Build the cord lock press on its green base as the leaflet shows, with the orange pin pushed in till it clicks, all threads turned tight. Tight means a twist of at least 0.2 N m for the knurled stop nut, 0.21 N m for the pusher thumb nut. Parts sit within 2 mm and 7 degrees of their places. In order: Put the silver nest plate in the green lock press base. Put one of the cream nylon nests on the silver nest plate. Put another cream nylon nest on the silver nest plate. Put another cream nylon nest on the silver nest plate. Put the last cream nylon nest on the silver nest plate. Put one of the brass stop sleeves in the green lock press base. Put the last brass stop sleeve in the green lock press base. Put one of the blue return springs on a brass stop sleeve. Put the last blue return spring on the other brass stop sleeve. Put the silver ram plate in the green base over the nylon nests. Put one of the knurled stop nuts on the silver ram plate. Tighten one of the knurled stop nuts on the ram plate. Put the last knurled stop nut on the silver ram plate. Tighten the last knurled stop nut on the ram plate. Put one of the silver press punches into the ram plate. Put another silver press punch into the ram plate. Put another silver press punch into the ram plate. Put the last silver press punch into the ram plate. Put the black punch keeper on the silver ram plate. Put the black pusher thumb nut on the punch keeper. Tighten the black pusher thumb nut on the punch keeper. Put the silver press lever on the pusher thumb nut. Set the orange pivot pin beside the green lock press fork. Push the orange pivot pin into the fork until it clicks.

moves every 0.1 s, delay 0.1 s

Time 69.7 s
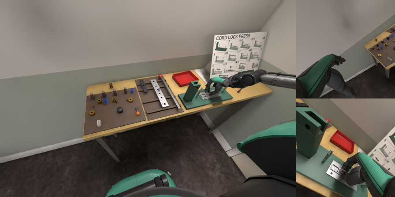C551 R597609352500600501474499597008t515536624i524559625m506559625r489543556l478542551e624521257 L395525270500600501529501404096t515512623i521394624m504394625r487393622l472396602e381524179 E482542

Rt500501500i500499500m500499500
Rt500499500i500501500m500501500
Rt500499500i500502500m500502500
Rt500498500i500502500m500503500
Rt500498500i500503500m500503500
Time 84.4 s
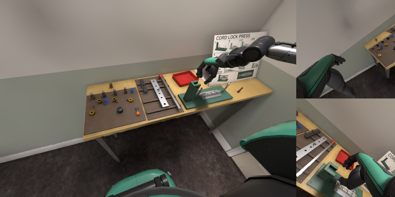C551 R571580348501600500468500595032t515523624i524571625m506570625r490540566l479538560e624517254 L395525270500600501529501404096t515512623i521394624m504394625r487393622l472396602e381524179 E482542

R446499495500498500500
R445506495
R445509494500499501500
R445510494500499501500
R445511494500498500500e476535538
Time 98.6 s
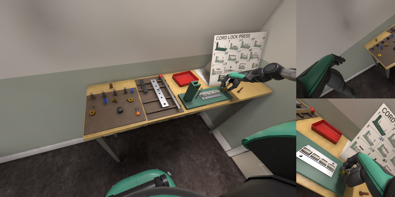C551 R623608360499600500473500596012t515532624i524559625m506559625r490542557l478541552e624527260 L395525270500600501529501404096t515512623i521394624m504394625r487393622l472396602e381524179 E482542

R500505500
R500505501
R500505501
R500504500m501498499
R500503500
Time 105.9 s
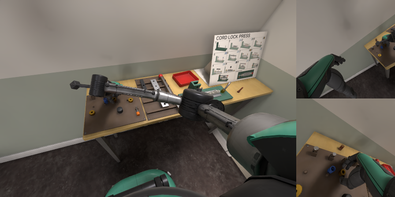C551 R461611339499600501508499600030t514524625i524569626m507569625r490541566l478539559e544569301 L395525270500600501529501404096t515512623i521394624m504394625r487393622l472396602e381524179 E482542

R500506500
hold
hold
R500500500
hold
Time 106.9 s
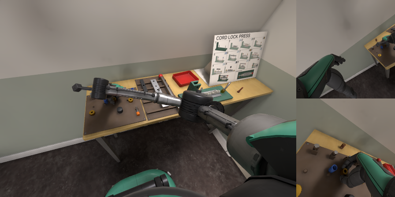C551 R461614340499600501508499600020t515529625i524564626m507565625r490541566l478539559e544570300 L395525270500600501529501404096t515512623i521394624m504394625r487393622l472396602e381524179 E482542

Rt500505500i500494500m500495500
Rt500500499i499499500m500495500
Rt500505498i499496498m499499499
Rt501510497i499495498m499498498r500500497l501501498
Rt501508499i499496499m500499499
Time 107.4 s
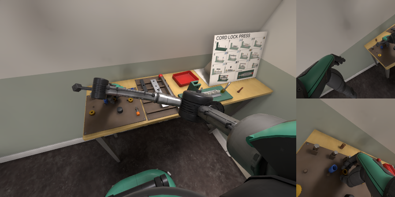C551 R461614340499600501508499600014t515530625i524560626m507560626r490541566l478539559e544570300 L395525270500600501529501404096t515512623i521394624m504394625r487393622l472396602e381524179 E482542

R500498500r500500497l501500497
R501489500r500500497l500500498
R502479500t501506498l500500498
R511471501500499500500i499495498r499501498l500501498
R523467501500498500500r499501498e522489509
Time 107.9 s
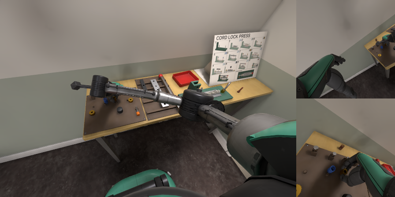C551 R461610339499600501508499600013t515532625i524561626m507560625r491541561l479540556e545569301 L395525270500600501529501404096t515512623i521394624m504394625r487393622l472396602e381524179 E482542

R538471503500497500500t501507498l500501499e537490508
R548478504499496500500m500497498r500501498l500500499e547493504
R553484504499496499500t502508498l500500498e553494500
R554485504499496499500i499495499e554492496
R554485504499495499500r500500499e555489492
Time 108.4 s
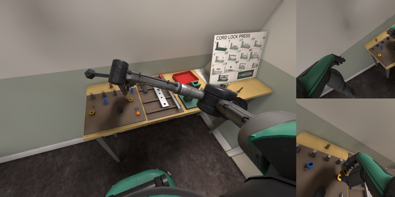C551 R480597341499600501503499600013t514532624i524560626m507560625r490542559l478541553e564565303 L395525270500600501529501404096t515512623i521394624m504394625r487393622l472396602e381524179 E482542

R555484504499495500500e555486487
R555484504500495500500e555483483
R554484504500495500500e554480479
R554485504499496499500e551476476
R554484504499496499500
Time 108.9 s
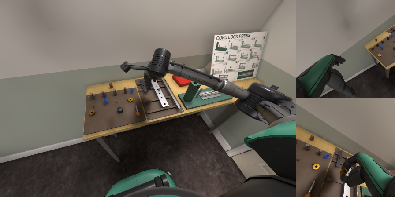C551 R509589342498600501494499600013t515532624i524560626m507560625r490542558l478541552e593558295 L395525270500600501529501404096t515512623i521394624m504394625r487393622l472396602e381524179 E482542

R554484504500495500500
R554484504500495500500
R554484504499496500500
R553484504499496500500
R553485504500496500500i499494498m499498500
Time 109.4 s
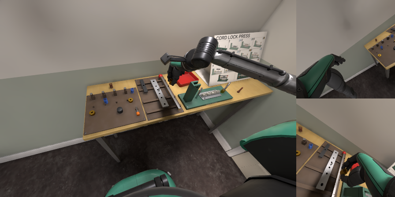C551 R537581344499600500486499599013t515532624i524560626m507560625r490542558l478541552e616540277 L395525270500600501529501404096t515512623i521394624m504394625r487393622l472396602e381524179 E482542

R554487504500495500500
R555492504500495500500e511459459
R556498504500495500500e507467461
R552507504500496500500
R546516504500497500500
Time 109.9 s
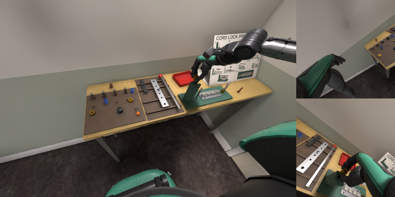C551 R565576346499600500477500597013t515532624i524560626m506560625r490542558l478541552e624518255 L395525270500600501529501404096t515512623i521394624m504394625r487393622l472396602e381524179 E482542

R529524503500498500500
R513526501
R502521500
R500512500500500499500
R500505500
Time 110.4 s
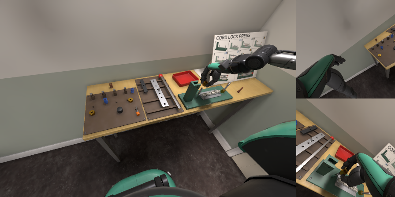C551 R578587346499600500474500596013t515532624i524560626m506560625r490542558l478541552e624514251 L395525270500600501529501404096t515512623i521394624m504394625r487393622l472396602e380524179 E482542

R500502499
hold
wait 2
R500500500
R499503500
R499505500500500501500
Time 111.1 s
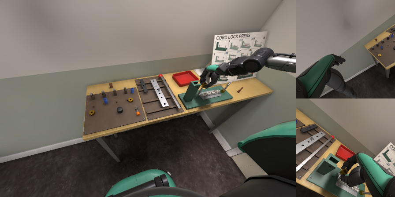C551 R578588346500600500474500597013t515532624i524560626m506560625r490542558l478541552e624515252 L395525270500600501529501404096t515512623i521394624m504394625r487393622l472396602e381524179 E482542

R499505500
R499503501
R499502501
R500502500
R500502499
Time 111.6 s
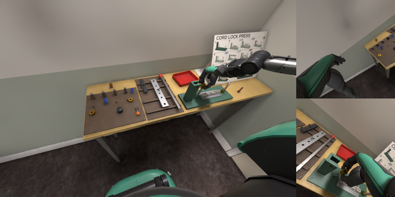C551 R578591347499600500474500596013t515532624i524560626m506560625r490542558l478541552e624515253 L395525270500600501529501404096t515512623i521394624m504394625r487393622l472396602e381524179 E482542

R500502500
R500502500
R500503500t500508498
R500504500
R500504500
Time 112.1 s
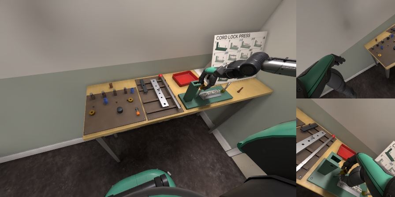C551 R578592347499600500474500597013t514532624i524560626m506560625r490542558l478541552e624516253 L395525270500600501529501404096t515512623i521394624m504394625r487393622l472396602e381524179 E482542

R500504500
R500505500
R500504500t503507498
R501503500
R500502499
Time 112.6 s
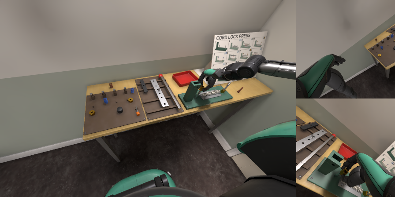C551 R578595347499600500474500596013t514532624i524560626m506560625r490542558l478541552e624516254 L395525270500600501529501404096t515512623i521394624m504394625r487393622l472396602e381524179 E482542

R500502499
R500502500
R500503500
R500504500
R500505500
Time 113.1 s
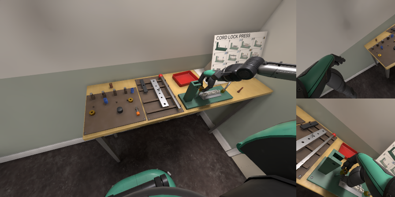C551 R578596347499600500474500597013t514532624i524560626m506560625r490542558l478541552e624517254 L395525270500600501529501404096t515512623i521394624m504394625r487393622l472396602e381524179 E482542

R500505500
R500505500
R500505500
R500505500
R500505499
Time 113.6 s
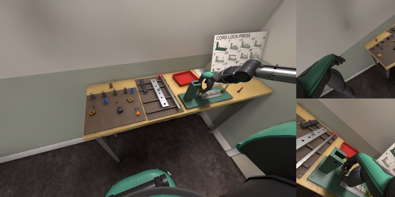C551 R578599347499600500474500596013t514532624i524560626m506560625r490542558l478541552e624518255 L395525270500600501529501404096t515512623i521394624m504394625r487393622l472396602e381524179 E482542

R500506499
R500506500
R500506500
R500505500
R500505500
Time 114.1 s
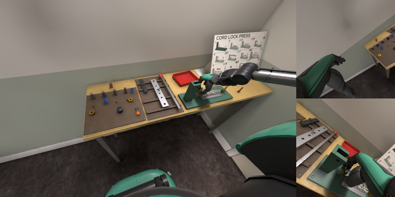C551 R578602346499600500474500596013t514532624i524560626m506560625r490542558l478541552e624519256 L395525270500600501529501404096t515512623i521394624m504394625r487393622l472396602e381524179 E482542

R500505500
R500505500
R500505500
R500505500
R500505500
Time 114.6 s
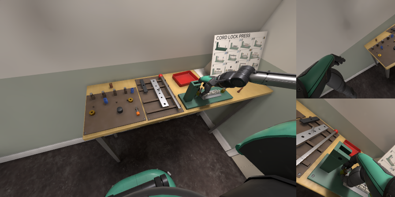C551 R578605347499600500474500596013t514532624i524560626m506560625r490542558l478541552e624520257 L395525270500600501529501404096t515512623i521394624m504394625r487393622l472396602e380524179 E482542

R500506500
R500506500
R500505500
R500505500
R500505500
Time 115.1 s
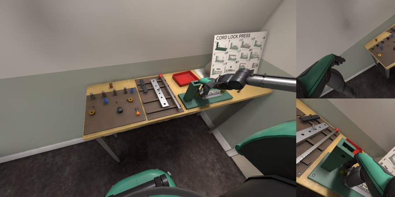C551 R578608347499600500474500597013t514532624i524560626m506560625r490542558l478541552e624521258 L395525270500600501529501404096t515512623i521394624m504394625r487393622l472396602e380524179 E482542

R500505500
R500505500
R500505500
R500504500
hold
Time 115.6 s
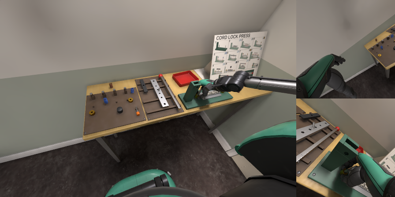C551 R578611347499600500474500597013t514532624i524560626m506560625r490542558l478541552e624522259 L395525270500600501529501404096t515512623i521394624m504394625r487393622l472396602e381524179 E482542

hold
hold
Rt501504499i499496499
Rt500501500i500499500m500499500
Rt500499500i500501500m500501500
Rt500499500i500502500m500502500
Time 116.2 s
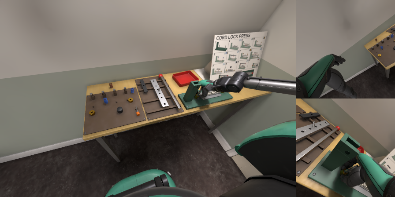C551 R578611347499600500474500597014t514531624i524560626m506560625r490542558l478541552e624523259 L395525270500600501529501404096t515512623i521394624m504394625r487393622l472396602e381524179 E482542

Rt500498500i500502500m500503500
Rt500498500i500503500m500503500
Rt500493500i500508500m500508500r500500502l500500502
Rt501495500l500500503
Ri500504499r500497504l500499503
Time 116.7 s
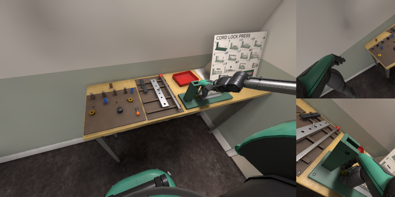C551 R578611347499600500474500596023t514527624i524565626m506565625r490542558l478541553e624523259 L395525270500600501529501404096t515512623i521394624m504394625r487393622l472396602e381524179 E482542

Rr500497504l500500503
R500496499
R500485499r500500502l501500502
R500472500m501500500r500500502
R500459500
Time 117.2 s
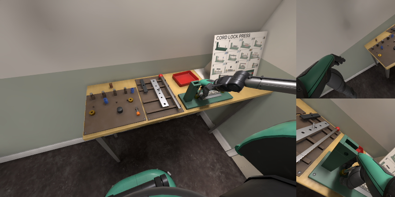C551 R578609346499600500474500596030t515524624i524569625m506570625r490539563l478540557e624521258 L395525270500600501529501404096t515512623i521394624m504394625r487393622l472396602e380524179 E482542

R498451499r500501501l500500501
R494446500r500501501e501489486
R486449501r500501501l500499501
R472460502499501500500
R459475504499502500500
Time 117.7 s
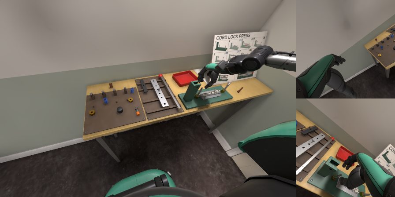C551 R575584347499600501474499597030t515524624i524569625m507570625r490540565l478540559e624515252 L395525270500600501529501404096t515512623i521394624m504394625r487393622l472396602e380524179 E482542

R450489506500503500500
R445500506500503500500
R444508506500503500500
R444513505500503500500
R445516505500503500500e470545543
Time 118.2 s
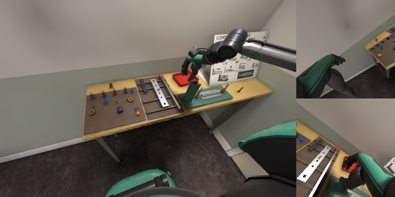C551 R550579350499600500478500598030t515524624i524569625m507570625r490540566l478539559e621531269 L395525270500600501529501404096t515512623i521394624m504394625r487393622l472396602e380524179 E482542

R445517505501503500500
R445516506501503500500
R445517505500503500500
R446516505500503500500
R446517505501503500500
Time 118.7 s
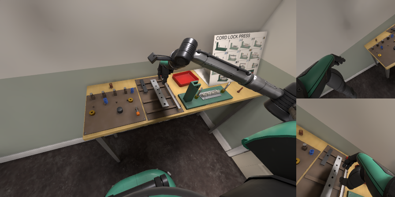C551 R521588353499600500484500599030t515524624i524569625m507570625r490540566l478539559e602553290 L395525270500600501529501404096t515512623i521394624m504394625r487393622l472396602e381524179 E482542

R446517505501502500500
R446517505501502500500e451514519
R448517505501502500500e451510516
R454518504501502500500e457508510
R468520503500502500500
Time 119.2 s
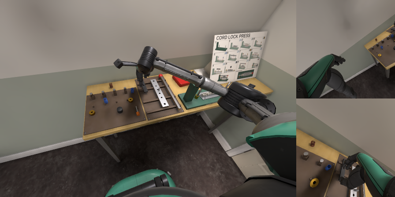C551 R493596356499600500489500599030t515524624i524569625m507570625r490540566l478539559e576562302 L395525270500600501529501404096t515512623i521394624m504394625r487393622l472396602e381524179 E482542

R483518502
R494515501
R499509500
R501505500
hold
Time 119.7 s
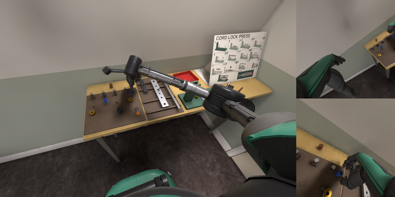C551 R484605357500600500490500600030t515524624i524569625m507570625r490540566l478539559e567566303 L395525270500600501529501404096t515512623i521394624m504394625r487393622l472396602e381524179 E482542

hold
hold
hold
R500505501
R499510501501501500500
R499513500
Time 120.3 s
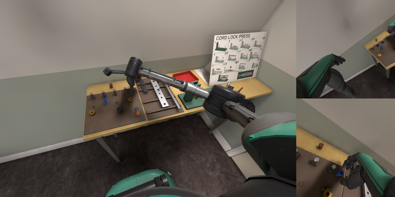C551 R484607358499600500491500600030t515524624i524569625m507570625r490540566l478539559e567566302 L395525270500600501529501404096t515512623i521394624m504394625r487393622l472396602e381524179 E482542

R500512500500500500500
R500509500
R500505500
R500502500
hold
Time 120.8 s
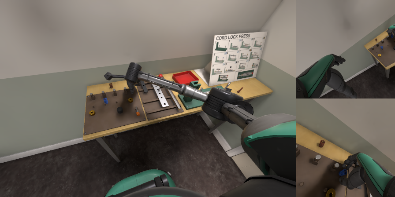C551 R484611358500600501491499600030t515524624i524569625m507570625r490540566l478539559e567568301 L395525270500600501529501404096t515512623i521394624m504394625r487393622l472396602e381524179 E482542

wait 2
Rt500505500i500496500m500495500
hold
Rt500505500i500496500m500494500
Rt500505500i500496500m500494500
Rt500504500i500496500m500494500
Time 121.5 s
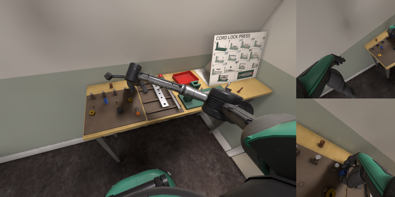C551 R484611358500600501491499600021t515529624i524565625m507564625r490540566l478539559e567568301 L395525270500600501529501404096t515512623i521394624m504394625r487393622l472396602e381524179 E482542

Rt500504500i500496500m500494500
Rt500504500i500496500m500494500
Rt499500500i500495500m500499499
Rt500502499i499500500m499498499
Rt500507498i499499499m499496498r500500499l501500499
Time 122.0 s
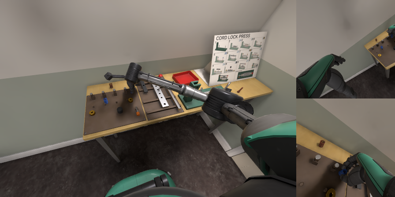C551 R484611358499600501491499600012t515532625i524560626m507558626r490540566l478539559e567568301 L395525270500600501529501404096t515512623i521394624m504394625r487393622l472396602e381524179 E482542

R501495500t501508498r500500497l501500497
R501485500t501506498m500497499
R509476500t500505499r500500497
R524473500500499500500r500501498l500501498
R538473501e536486498
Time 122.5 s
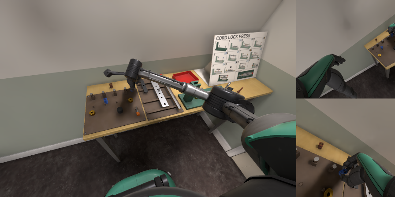C551 R485606358499600501491499600011t515533624i524561625m506557626r490540563l479539556e568567302 L395525270500600501529501404096t515512623i521394624m504394625r487393622l472396602e381524179 E482542

R546475502500498500500
R550475502t500506499r500501499
R551476501499498500500t500506498i500497499r500501498l500500499
R550476501499498500500
R550476501499498499500m500496498
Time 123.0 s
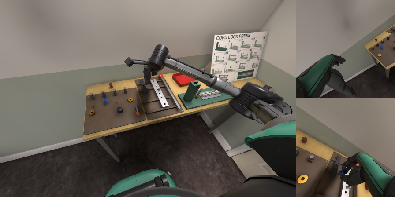C551 R508593358499600501488499599011t515533625i524560625m506557626r490541560l479540555e589559297 L395525270500600501529501404096t515512623i521394624m504394625r487393622l472396602e381524179 E482542

R551476501500498499500
R551476502500498500500
R550476502e535470475
R550476502499498500500
R550476501
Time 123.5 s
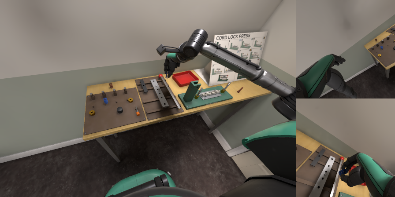C551 R534581358500600501485499599010t515533624i524560625m506557625r490542560l478540554e608547286 L395525270500600501529501404096t515512623i521394624m504394625r487393622l472396602e381524179 E482542

R551476501499498500500
R551475501500498500500
R550476502500498500500
R550476502
R550476502500499500500
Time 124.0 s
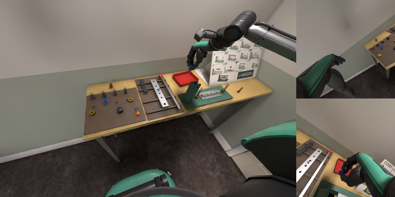C551 R561569359500600500481500598010t515533624i524560625m506557625r490542560l478540554e621531270 L395525270500600501529501404096t515512623i521394624m504394625r487393622l472396602e381524179 E482542

R551476501500498500500
R551476501500498500500
R551476501500498500500
R550477502
R550480502499499500500e502500491
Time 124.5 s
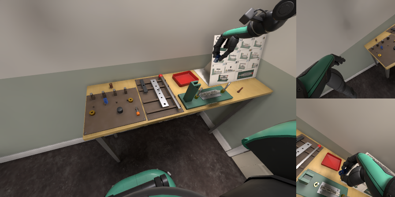C551 R587556359500600501478499598010t515533624i524560625m506557625r490542560l478540554e624519257 L395525270500600501529501404096t515512623i521394624m504394625r487393622l472396602e381524179 E482542

R551483502500498500500
R549497501
R544518501500498499500
R535537501
R526547502
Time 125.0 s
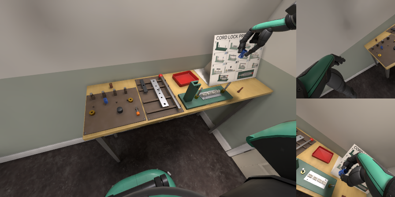C551 R613553360499600500475500597010t515533624i524560625m506557625r490542560l478540554e625518254 L395525270500600501529501404096t515512623i521394624m504394625r487393622l472396602e381524179 E482542

R519551501
R516551501500499500500
R512545500
R508537500
R504526500
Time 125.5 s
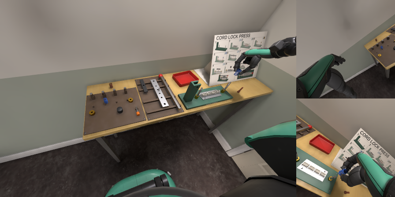C551 R623578360499600500474500596010t515533624i524560625m506557625r490542560l478540554e625520254 L395525270500600501529501404096t515512623i521394624m504394625r487393622l472396602e381524179 E482542

R501516500
R500507500m500497499
R499503500
hold
hold
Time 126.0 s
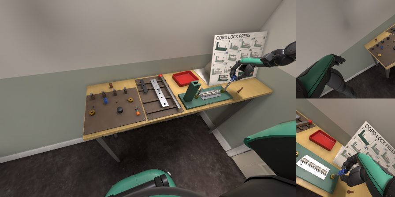C551 R624586360500600500474500597011t515533624i524560625m507557626r490542560l478540554e625521255 L395525270500600501529501404096t515512623i521394624m504394625r487393622l472396602e381524179 E482542

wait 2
R500501500
R500503500
R500505500499500499500
R500505500
R500503500
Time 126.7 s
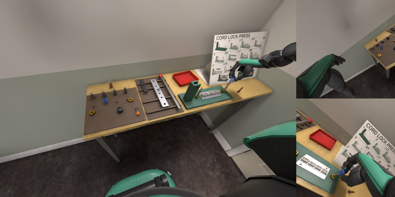C551 R624588360500600499474501596011t515533624i524560625m507557626r490542560l478540554e625522256 L395525270500600501529501404096t515512623i521394624m504394625r487393622l472396602e381524179 E482542

R500502500
R500502500
R500503500
R500503500
R500504500
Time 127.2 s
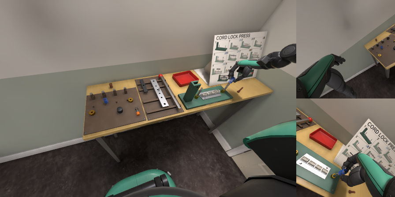C551 R624589360500600499474501596011t515533624i524560625m507557626r490542560l478540554e625522256 L395525270500600501529501404096t515512623i521394624m504394625r487393622l472396602e381524179 E482542

R500505500
R500505500
R501505499
R501505499
R500505500
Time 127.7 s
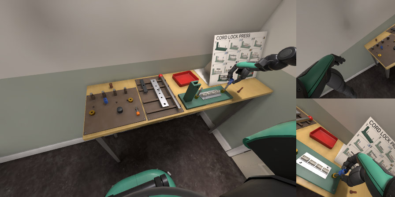C551 R624592360501600499474501596011t515533624i524560625m507557626r490542560l478540554e625523257 L395525270500600501529501404096t515512623i521394624m504394625r487393622l472396602e381524179 E482542

R499505500
R500505500
R500505500
R500505500
R500505500
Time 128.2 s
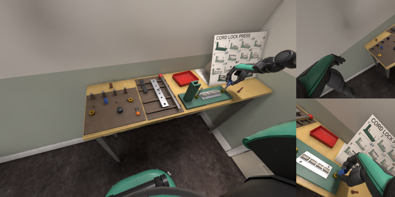C551 R624595360500600499474501597011t515533624i524560625m507557626r490542560l478540554e624523257 L395525270500600501529501404096t515512623i521394624m504394625r487393622l472396602e381524179 E482542

R500505500
R500506500
R500506500
R500505500
R500505500
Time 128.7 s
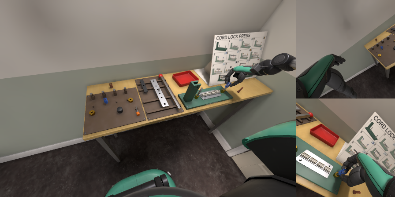C551 R624598360500600499474501596011t515533624i524560625m507557626r490542560l478540554e624524258 L395525270500600501529501404096t515512623i521394624m504394625r487393622l472396602e381524179 E482542

R500505500
R500505500t499505499i499498500m500497499
R500505500
R500506500
R500506500r500500501
